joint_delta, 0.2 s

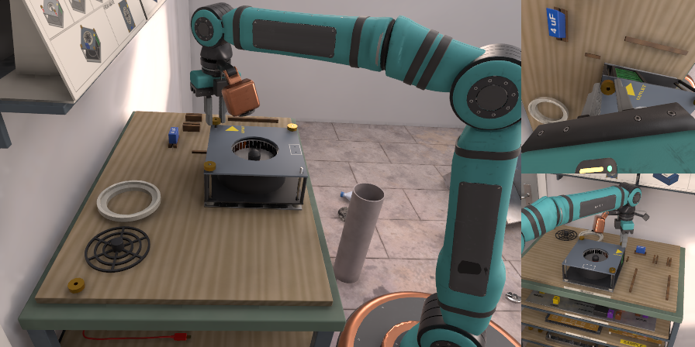R joints 23 8 86 0 86 -145, 682 -271 132, 0 0 -100, -85 -52 0, 24. Camera 528 585 560, 3 -83 -56, -99 -8 7

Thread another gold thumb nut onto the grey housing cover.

R500500507500493500494
